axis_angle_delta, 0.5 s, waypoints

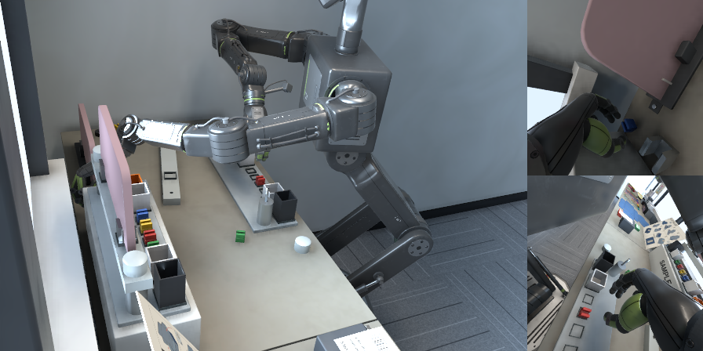R 234 23 135, 0 0 -100, -10 100 0, 34, tips 14 22 124, 24 71 126, 6 71 125, -10 40 66, -21 39 60. L 683 172 57, 1 38 -92, -100 4 1, 33, tips 15 -23 124, 23 -71 125, 6 -71 125, -10 -40 66, -21 -39 60. Base. Camera 450 1314 879, -15 -83 -53, -99 12 10

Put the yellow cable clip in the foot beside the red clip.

right position: 0.1 0.1 -0.1; gripper: 3.5; thumb: 0.0 0.0 0.0; index: 0.0 0.0 0.0; middle: 0.0 0.0 0.0; ring: 0.0 0.0 -0.1; little: 0.1 0.0 -0.1
left position: 1.0 0.3 -2.3; rotation: -0.07 -0.15 -0.99 1.8; gripper: 3.3; thumb: 0.0 0.0 0.0; middle: 0.0 0.1 0.0; ring: 0.0 -0.1 0.0; little: 0.0 0.0 0.1
base: 0.0 0.0 0.0
